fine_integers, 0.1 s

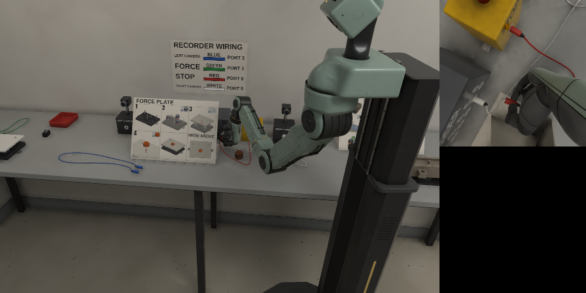R 374 -629 871, 78 -28 -57, -56 11 -82, 0, tips 22 41 128, 25 68 131, 8 54 75, -13 52 67. Base. Camera 414 885 1720, -2 -86 -51, -100 2 0
37397,-62893,87133,-14760,19052,-10655,37,2179,4129,12827,2534,6760,13098,824,5391,7530,-1347,5211,6742,0,0,0

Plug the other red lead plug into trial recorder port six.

37918,-62710,86348,-14142,19214,-10819,0,2334,4940,12482,2616,5944,12646,822,5393,7520,-1344,5214,6734,-2,0,1
